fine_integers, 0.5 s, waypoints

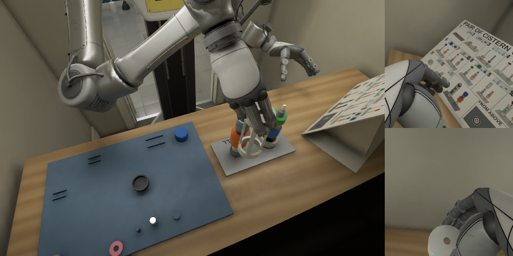R 634 16 299, 12 42 -90, 96 -29 0, 51, tips 13 16 134, 26 81 135, 7 83 135, -11 46 60. L 399 362 133, 89 -6 -46, -7 -100 0, 104, tips 9 10 133, 25 -112 135, 6 -113 135, -11 -113 131. Base. Camera 845 -191 600, -59 18 -79, 33 94 -3
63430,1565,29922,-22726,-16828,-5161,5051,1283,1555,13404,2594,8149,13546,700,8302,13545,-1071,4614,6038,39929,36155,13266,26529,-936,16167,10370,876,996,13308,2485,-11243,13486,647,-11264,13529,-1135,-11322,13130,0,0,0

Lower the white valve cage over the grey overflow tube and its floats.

55499,16410,34517,-22549,-17077,-5153,3563,1483,3455,13104,2471,7233,13356,676,7363,13254,-1068,4576,6049,39910,36227,13253,26525,-961,16175,10370,877,991,13309,2491,-11246,13485,650,-11256,13531,-1137,-11321,13130,-4,8,2
